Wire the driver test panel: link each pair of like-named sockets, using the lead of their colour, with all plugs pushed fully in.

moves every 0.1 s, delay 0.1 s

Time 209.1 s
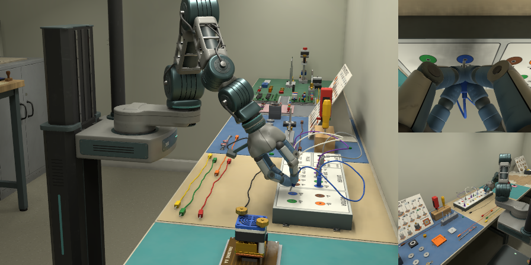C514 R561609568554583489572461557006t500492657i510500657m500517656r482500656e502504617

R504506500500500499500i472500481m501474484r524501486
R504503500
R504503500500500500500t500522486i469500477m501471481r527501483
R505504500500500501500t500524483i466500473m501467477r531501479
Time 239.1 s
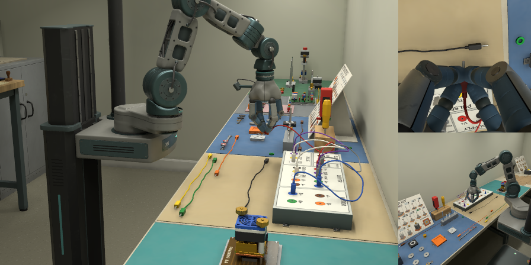C514 R562594659511599502592489538007t500491657i508500657m500517655r482500655e495495636

R549498478493494482500
R548503477492494483500r523500486
R547511478492494483500
R545519480493494483500
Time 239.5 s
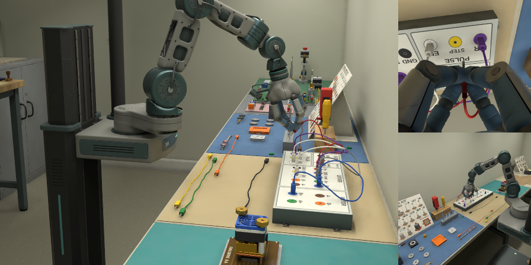C514 R583593649535593494583472548007t500491656i508500657m500517655r482500655e501497637

R536527483493495485500e521516502
R525531488494496487500
R512529494497498492500
R503524499
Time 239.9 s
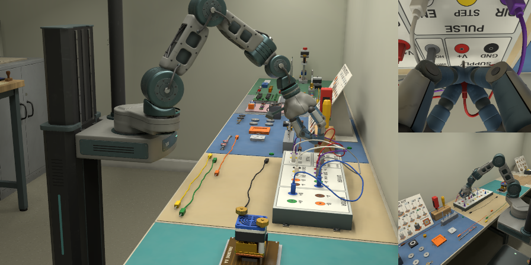C514 R597604643553584489573461557007t500491656i508500657m500517655r482500655e510504639

R500514500
R499506500500500499500t500513492i478500486m500484491r516500491
Rt500513493i479500487r515500492
hold
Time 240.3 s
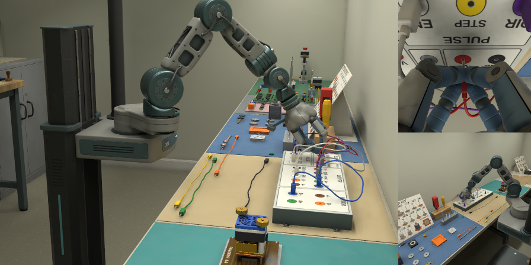C514 R597609643554583489572460557007t500491656i508500657m500517655r482500655e511505639

hold
hold
hold
hold
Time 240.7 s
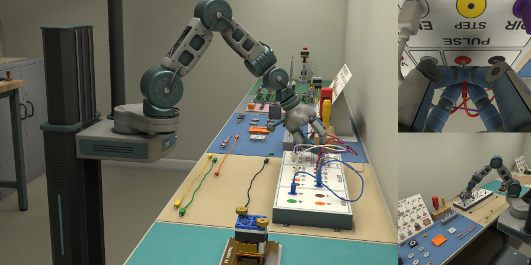C514 R597609643555583489572460557007t500491657i509500657m500517655r482500655e511505639

hold
R502502499499500500500t500515491i475500484m500481489r519500490
R503505499t500518489i472500480m500477486r523500487
R504505499r523500486
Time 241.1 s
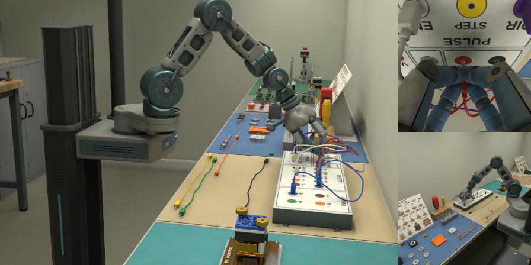C514 R598610643554583488572461557007t500491657i508500657m500517655r482500655e513506640

R504503499i471500480
R504504499t500520487i468500476m500473483r527500483
R504504499t500523484i465500472m500470479r530500480
R500503499500500502500t500525482i462500468m500467476r533500477
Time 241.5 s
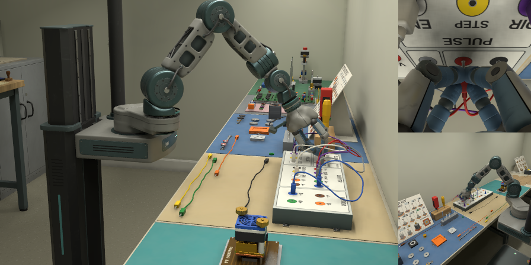C514 R599611642554583488572461557007t500491657i508500657m500517655r482500655e514507640

R494501500501500503500t500523484i465500472m500470479r530500480
R492501500501500504500t500525483i463500469m500467476r532500477
R491502500501500506500
R494502500502500512500
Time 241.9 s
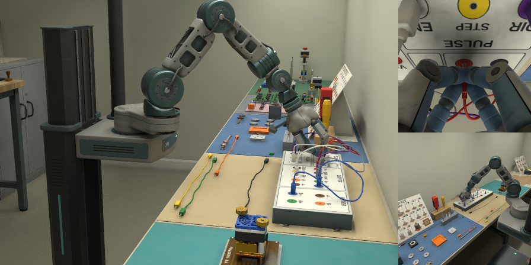C514 R598611642551585489574463557006t500492656i508500657m500517655r483500655e513506639

R498502500503500517500t500524483
R500504499504500520500
R501505499504500520500
R501505499504500520500
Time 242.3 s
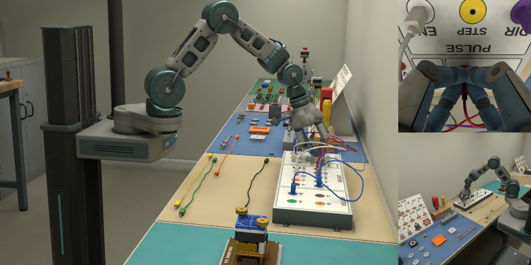C514 R597612643530595493580478555006t500492656i508500657m500516655r483500655e520508638

R502504499504500520500m500468477
R502503499504500516500t500515489i474500479m500476484r524500485
R501501499502500511500t500498497i496500493m500493496r508500496
R500500499501500506500t500486501i514500500m500506502r495500502
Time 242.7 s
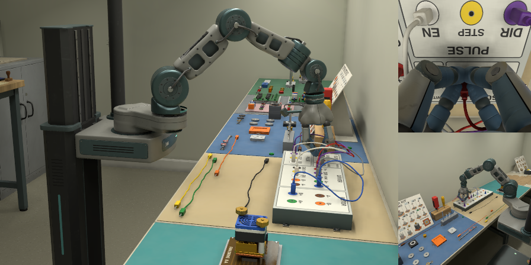C514 R597611643507600498584495554007t500491656i508500657m500517655r483500655e529513638

R500499499t500486502i515500501m500507503r493500503
R501495499501500502500m500507503r493500503
R504491499501500503500m500506502r494500502
R508490498i503500501m500503501r498500501
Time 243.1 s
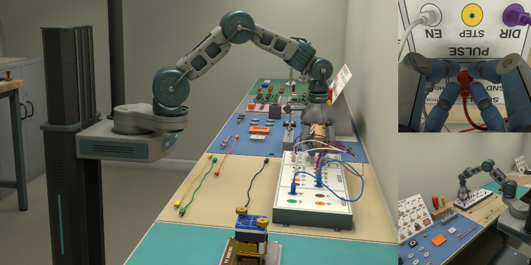C514 R597610642503600499584498555027t500477657i522500657m500523658r477500657e530514638

R511492497500500502500m500500499
R508496498m500499499
R504499500r501500499
Rr501500500
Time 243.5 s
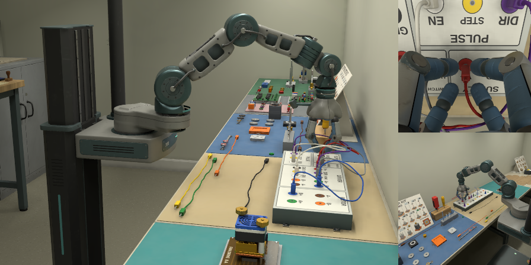C514 R600607642500600500584500555029t500477657i524500658m500524657r475500658e533516638

Rt500505500i495500500m500496500r506500500
Rr505500500
Ri494500500m500496500r505500500
Rt500505500i494500500m500496500r506500500
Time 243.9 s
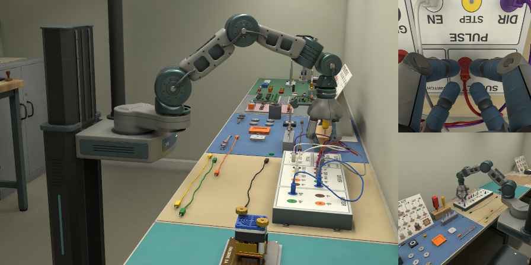C514 R600607642500600500584500555022t500481657i520500658m500521657r480500658e533516638

R500501500t500505500i494500500m500496500r505500500
Rt500505500i494500500m500496500r505500500
Rt500505500i494500500m500496500r506500500
Rt500503500i500500499m500495500r501500499
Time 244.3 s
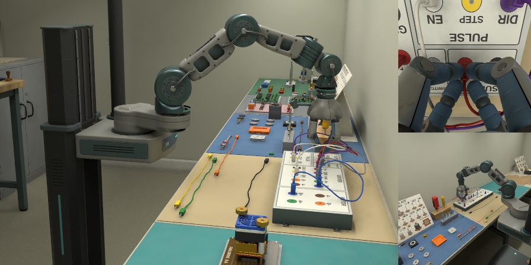C514 R600607642500600500584500555013t500486658i514500658m500517657r484500658e533516638

Rt500499500i500500499
Rm500495500r500500499
Rt500507497i488500495m500493496r511500495
Rm500493496
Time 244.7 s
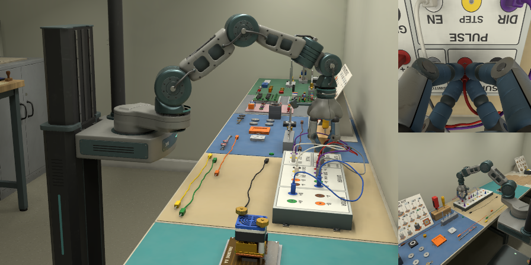C514 R601607642500600500584500555010t500485658i515500658m500514658r485500658e533516638

hold
hold
Ri493500497m500494497r509500496
Rt500506497i492500496m500493496r511500495
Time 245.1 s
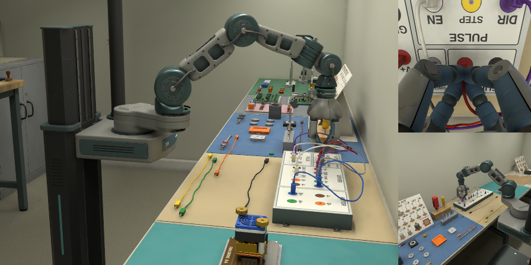C514 R600607642500600500584500555003t500489657i509500656m500511656r488500657e533516638

Rt500507496i490500495m500492495r512500494
Ri489500494m500491495r513500493
R500503499t500508495i488500493m500490494r514500492
hold
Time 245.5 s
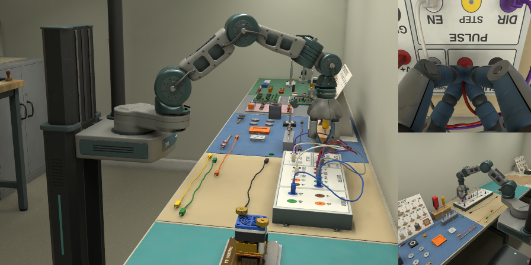C514 R600607642500600500584500555002t500490656i508500656m500511655r489500657e533516638

Rt500509495i486500492m500488493r516500491
R500506500t500510495i485500491m500487492r517500490
R500508500t500511494i484500490m500486491r518500489
R500510500i483500490m500485491r519500489
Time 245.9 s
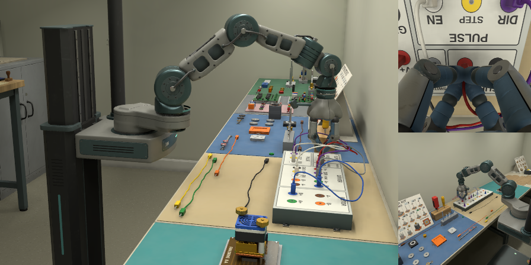C514 R600607642501600500584500555001t500490656i508500656m500510655r489500657e533516638

R500512499t500512493i482500489m500484490r521500488
R500512499t500513493i481500488m500483490r522500487
R500513499t500513492i480500487m500482489r523500486
R501514499500500501500t500514492i479500486m500481488r524500485
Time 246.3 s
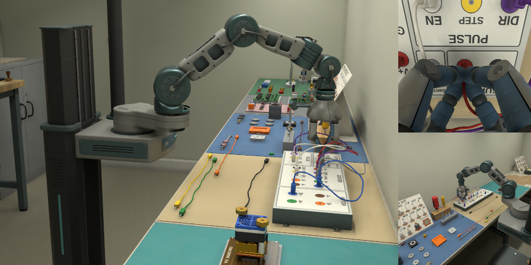C514 R600608642501600500584499555001t500490656i508500656m500510655r489500656e533517638

Rt500515491i478500485m500480487
Ri476500484m500479486r525500483
Rt500516490m500478485r526500482
R501513499i476500483
R501510499t500509494i485500490m500486491r518500489
R501506499t500495499i503500498m500503499r500500497
R500503499t500485502i516500502m500514503r487500501
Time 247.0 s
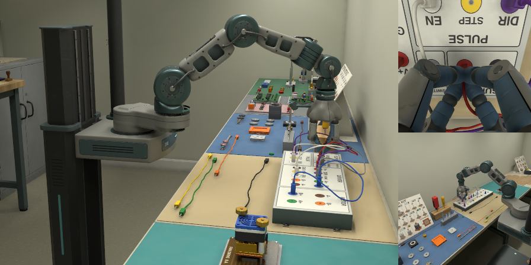C514 R600608642500600500584500555001t500490655i508500655m500510655r489500656e534517638

R500500499t500484503i518500503m500516503r484500502
R500497499t500486502i518500503m500516503r483500502
R500492500t500495500i509500501m500507501r492500501
R500486500t500499500i502500500r498500500
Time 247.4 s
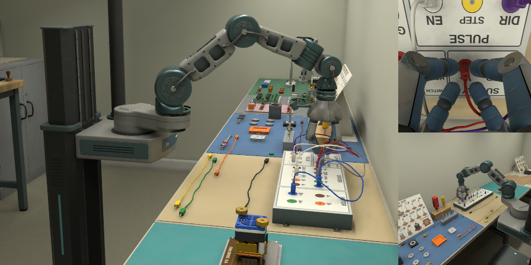C514 R600608641500600500584500555032t500474657i526500658m500525657r474500657e533516638

R500480500t500501500m500499500
R498471501501501500500i498500500
R494465502501504500500r501500500
R484473505503509500500
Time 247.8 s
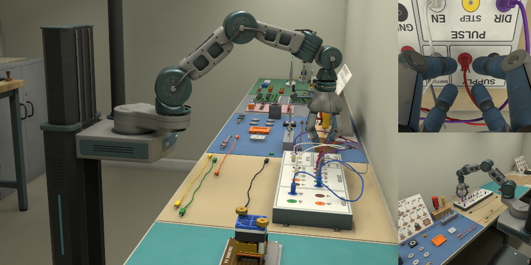C514 R600598642500600500584499554033t500474657i526500657m500526657r474500657e529511638

R474487509505514500500
R468496510506517500500
R465499511507518500500
R464500511507518501500
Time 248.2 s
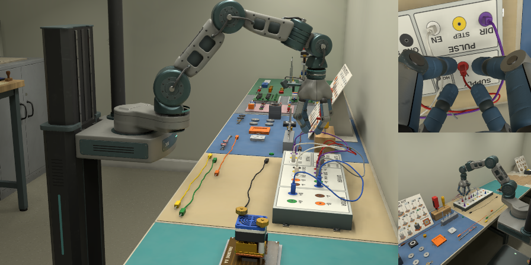C514 R589592646502600507594496534032t500474657i526500657m500525657r474500657e517503635

R465500511507517501500e471488489
R466500512508517501500e471489490
R465499511508518502500e471489492
R465499511507517503500
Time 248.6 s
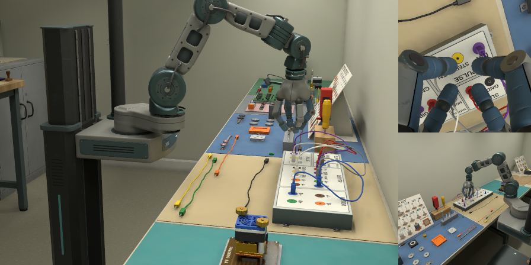C514 R574592651504599516600494508032t500474657i526500657m500525657r474500657e504498632

R465500511507517503500
R466500510508517503500
R466499510508516504500
R466499510508516504500
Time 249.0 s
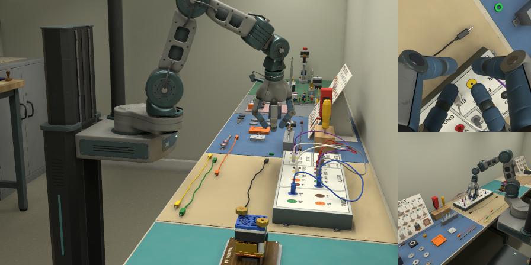C514 R559591656506597525598499482032t500474657i526500657m500525657r474500657e492494629

R466499510507517504500
R466499510507517505500
R467500510508516505500
R467500510508515505500
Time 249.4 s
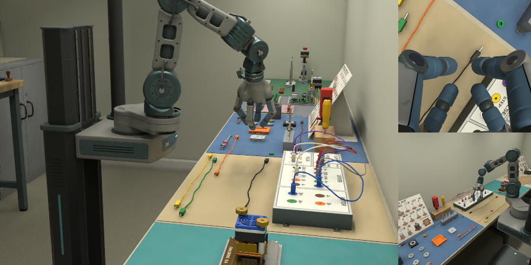C514 R544591660508594534590507458032t500474657i526500657m500525657r474500657e479492628

R466501509508516506500e473499490
R466506509508516506500e477500487
R466511508508515506500e481500489
R467518509508515507500e488500491
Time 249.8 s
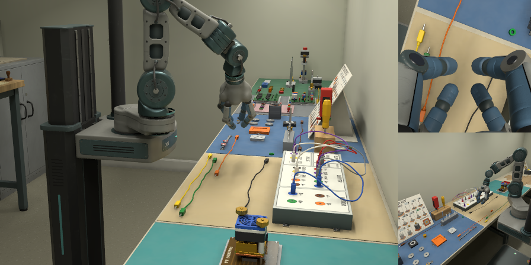C514 R530593665510590542577520439032t500474657i526500657m500525657r474500657e468492623

R468524509508515507500e496502492
R474530506507513506500e508504496
R481533504506510505500e518507499
R491530502504507504500e521510500
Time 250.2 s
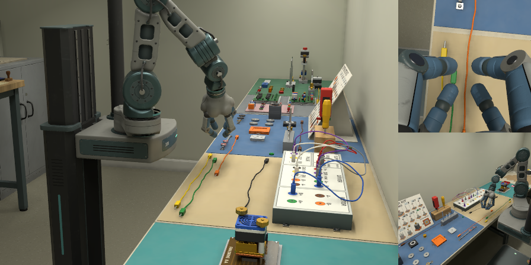C514 R517604668511586550561534428032t500474657i526500657m500525657r474500657e470493622

R496522500e519509501
R499512500e511505501
R500505500500500500500e504502500
Re501500500
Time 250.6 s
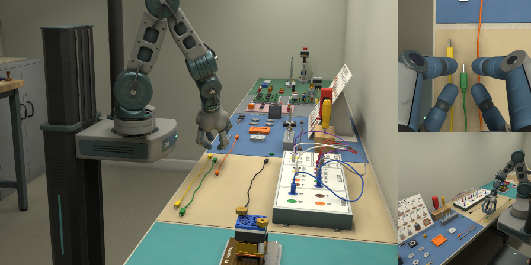C514 R516612669511585551556537426032t500474657i526500657m500525657r474500657e475496622

hold
R500503500
R499517500500498500500
R499531500501497500500
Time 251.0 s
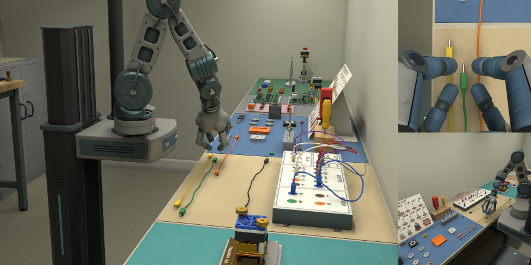C514 R516613669511585551557537426032t500474657i526500657m500525657r474500657e479497622

R500529500
R500518499t500505500i495500500m500495500r504500500
R499509500
R500506500i495500500r503500501
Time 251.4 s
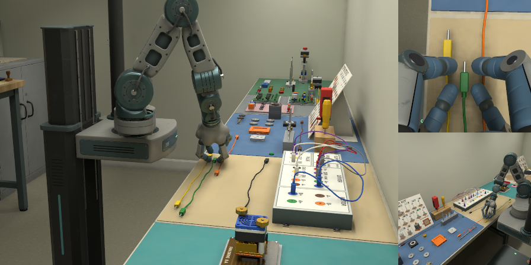C514 R515623669510584553558538428027t500476657i524500657m500522657r477500656e489502623

Rt500505500i495500500m500502501r497500501
R500504500t500505500i495500500
Rt500505500i495500500e480509500
R500503500t500505500i495500500r496500502
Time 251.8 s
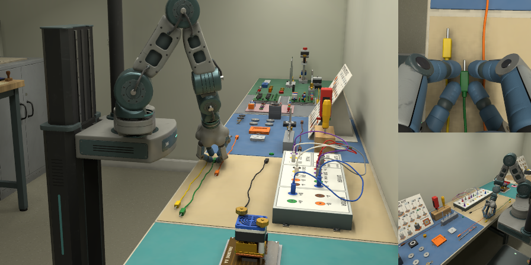C514 R515624669510585553558538428017t500482657i518500658m500519656r480500655e486503623

Rt500505500i495500500r495500502
Rt500505500i495500500e496502500
Rt500505500i495500500
R500502500t500505500i495500500
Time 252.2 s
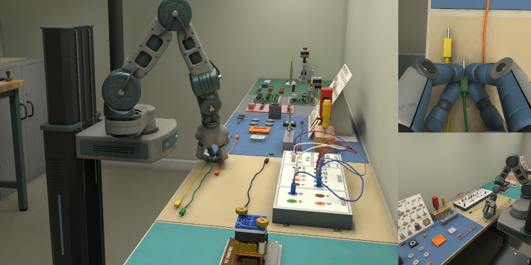C514 R515623669510585552558538428012t500488658i513500658m500519656r479500655e483504623

Rt500505500i494500500e496503501
Rt500502499i497500499m500502501r497500502
Rt500508494i487500492m500491496r507500497
Rt500515490i476500484m500481490r518500491
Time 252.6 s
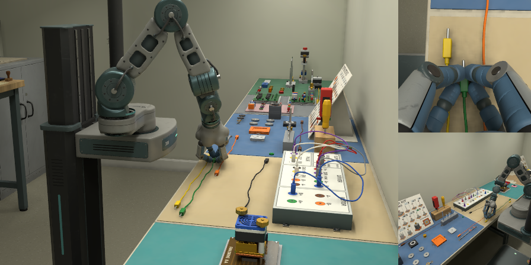C514 R515623669510585552558538428011t500490659i511500659m500519656r479500655e481505623

Rt500520487i470500478m500474485r525500486
Rr523500487
Ri472500480
R500500500
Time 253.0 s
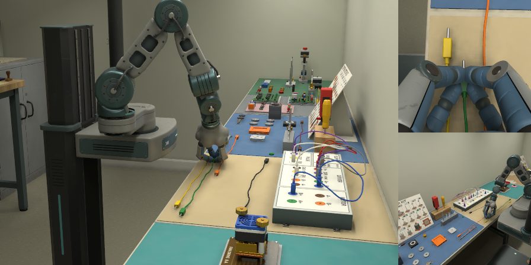C514 R515624669510584553558538428007t500491657i509500657m500517655r482500654e482505623

R500496500m500477486
R500491500
R500482499t500514492i480500487m500484491r514500493
R501476497t500513493m500485492
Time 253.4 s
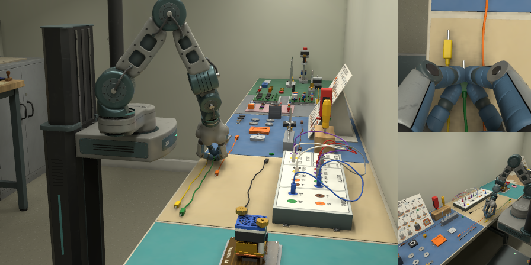C514 R515620669510585552558538428006t500491657i509500657m500517655r482500654e478503622

R504474491
R506476486t500514492i479500486m500483491r516500492
R505485489t500516491i476500484m500480489r519500490
Rt500517489i474500482m500478487r521500488
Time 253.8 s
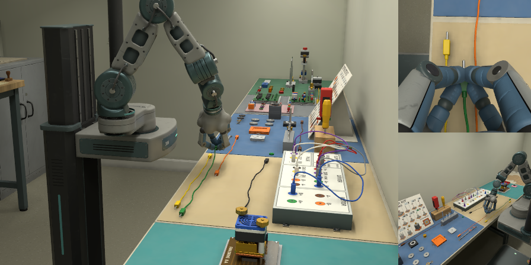C514 R517610664510585552558538428007t500491657i509500657m500517655r482500655e471498620

R501500500t500516490i475500483m500480488r519500489
Rt500513492i480500487m500485491r514500492
R501500498m500485492
R505497489499498498500
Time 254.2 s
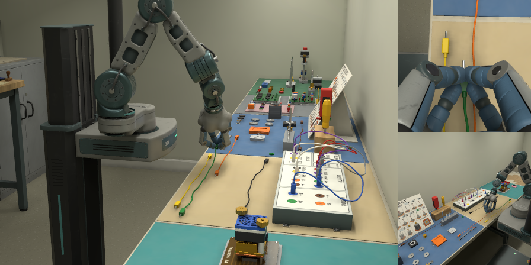C514 R517610664510585552558538428007t500491657i509500657m500517655r481500655e471498620

R509494479498496496500
R510492472496493493500
R510492470494490490500
R511492470493488488500i479500486m500483491r516500492
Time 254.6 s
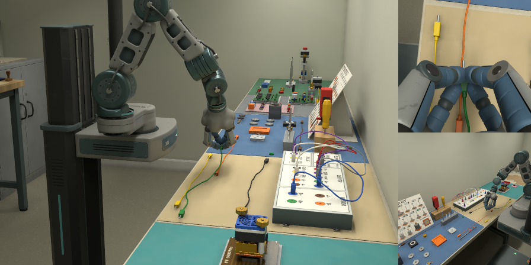C514 R521607653514586549569527433007t500491657i509500657m500517655r481500655e468497616

R511492471493487488500t500515491i476500484m500480489r519500490
R511492471493487489500t500517489i474500481m500478486r521500487
R510493471492487489500t500518488i472500480m500477485r523500486
R510493470492487489500
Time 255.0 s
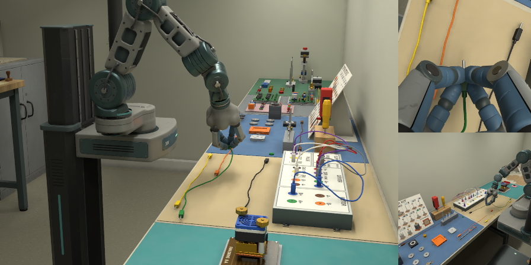C514 R526604640520588543584508446006t500492656i509500657m500516655r482500655e464497614

R511492470492487489500t500518489m500477486
R511493470492487490500r522500487e492504495
R511493471491487490500e492503497
R511493471491487490500
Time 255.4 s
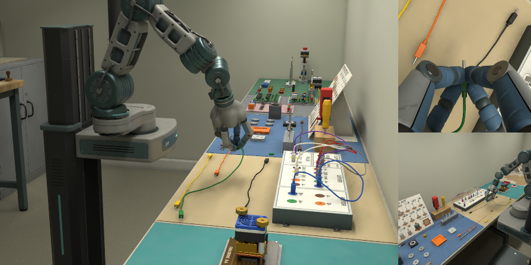C514 R531601627526589537592488464006t500492656i509500657m500516655r482500655e461497612

R512493470491487490500
R511494470491487490500
R511493470490487490500
R514493471490487491500
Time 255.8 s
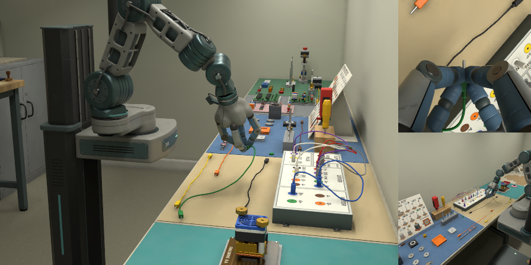C514 R536598614533590530594470485006t500492656i509500657m500516655r482500655e460498609

R516494472490487492500
R519495474489487492500
R521495477489487491500
R525495482489487491500
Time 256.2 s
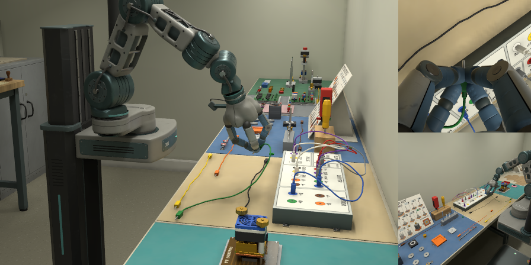C514 R544595602538589524590459510006t500492656i509500657m500516655r482500655e463499607

R529495484489488492500
R531497488489488493500
R532497491488487493500
R532498493488487493500t500516490i475500482m500480488r520500488
